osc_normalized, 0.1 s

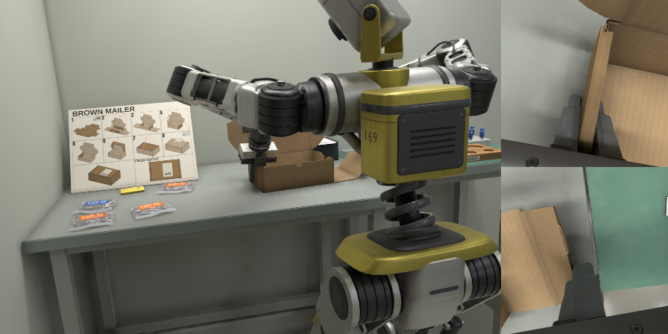R 516 -215 67, 0 1 -100, 1 -100 -1, 0. L 528 164 28, 44 6 -90, 1 -100 -6, 11. Base. Camera -791 494 386, 95 -23 -23, -25 -97 -7

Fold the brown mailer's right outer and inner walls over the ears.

[-0.001, -0.039, -0.039, 0.143, 0.004, 0.002, 1.00, 0.000, 0.000, 0.000, 0.000, 0.000, 0.000, 0.87, 0.000, 0.000, 0.000]
